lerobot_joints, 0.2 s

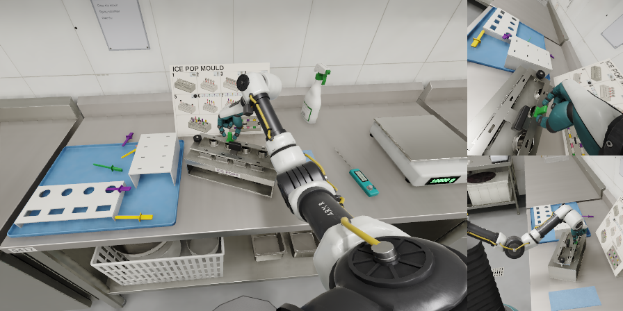R joints 43 30 71 51 -89 -38, 584 -387 1048, -1 5 -100, 82 57 1, 13, tips 15 27 125, 15 67 126, 6 44 74, -10 41 66, -21 39 60. Torso joints 456. Base. Head -34 45. Camera 60 -51 1562, 59 -40 -70, -56 -83 0
{"j1.pos": 43.0, "j2.pos": 29.7, "j3.pos": 71.5, "j4.pos": 51.0, "j5.pos": -89.0, "j6.pos": -37.9, "grip.pos": 14, "thumb_x.pos": 14.9, "thumb_y.pos": 27.1, "thumb_z.pos": 124.8, "index_x.pos": 15.3, "index_y.pos": 66.9, "index_z.pos": 125.6, "middle_x.pos": 6.2, "middle_y.pos": 43.7, "middle_z.pos": 73.8, "ring_x.pos": -9.5, "ring_y.pos": 40.6, "ring_z.pos": 66.0, "little_x.pos": -21.4, "little_y.pos": 39.0, "little_z.pos": 59.8, "t1.pos": 456.2, "forward.pos": 0.0, "left.pos": 0.0, "turn_left.pos": 0.0, "pan.pos": -34.1, "tilt.pos": 44.6}

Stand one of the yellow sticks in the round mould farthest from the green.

{"j1.pos": 45.4, "j2.pos": 30.2, "j3.pos": 73.1, "j4.pos": 51.1, "j5.pos": -92.4, "j6.pos": -35.8, "grip.pos": 13, "thumb_x.pos": 14.9, "thumb_y.pos": 28.1, "thumb_z.pos": 124.8, "index_x.pos": 15.2, "index_y.pos": 66.4, "index_z.pos": 125.5, "middle_x.pos": 6.1, "middle_y.pos": 43.8, "middle_z.pos": 73.4, "ring_x.pos": -9.6, "ring_y.pos": 39.9, "ring_z.pos": 65.2, "little_x.pos": -21.2, "little_y.pos": 39.1, "little_z.pos": 60.0, "t1.pos": 456.2, "forward.pos": 0.0, "left.pos": 0.1, "turn_left.pos": 0.0, "pan.pos": -34.1, "tilt.pos": 44.6}
